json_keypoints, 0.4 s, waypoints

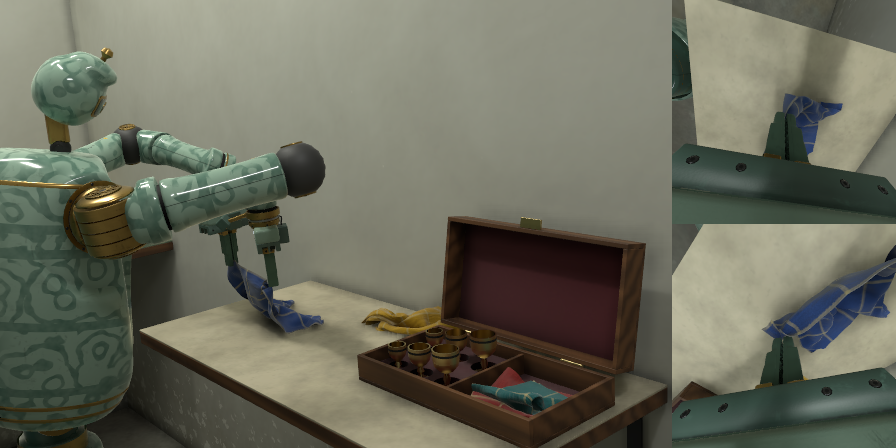R 466 -82 125, 5 -1 -100, 47 88 2, 1. L 463 85 141, 4 0 -100, 100 2 4, 2. Base. Camera -373 -1504 586, 57 80 -21, 80 -59 -8
{"right": {"points": [459.9, -81.3, 244.5, 460.6, -91.7, 124.5, 470.7, -72.8, 124.8]}, "left": {"points": [457.8, 84.4, 261.1, 473.7, 84.9, 141.6, 452.1, 84.4, 140.7]}, "base": [0.0, 0.0, 0.000]}

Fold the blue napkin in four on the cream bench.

{"right": {"points": [433.1, -81.9, 228.5, 433.8, -91.6, 108.5, 443.3, -74.0, 108.8]}, "left": {"points": [429.9, 84.5, 245.0, 445.3, 84.9, 125.5, 424.3, 84.4, 124.7]}, "base": [-0.1, 0.3, 0.000]}
